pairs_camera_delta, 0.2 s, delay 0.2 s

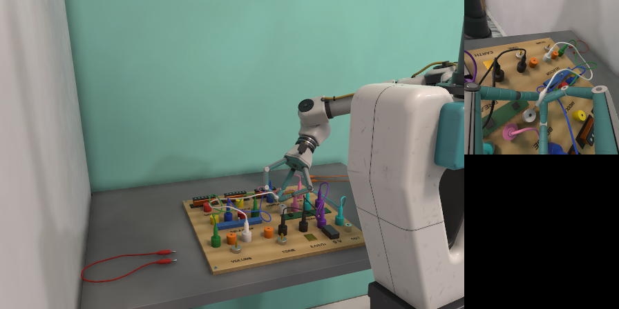R 113 149 1045, -50 81 -32, -74 -20 65, 5, tips 0 -11 165, 5 7 165, -4 7 165. Base. Camera 516, -1 -95 -31

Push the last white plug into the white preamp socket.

position x=+0 y=+2 z=+2 rotation rx=+0.2 ry=+0.0 rz=+0.0 grip=-3 thumb thumb_x=+0 thumb_y=+15 thumb_z=-8 index index_x=-13 index_y=-11 index_z=-9 middle middle_x=+12 middle_y=-12 middle_z=-9 | base forward=+0 left=+0 turn_left=+0.0
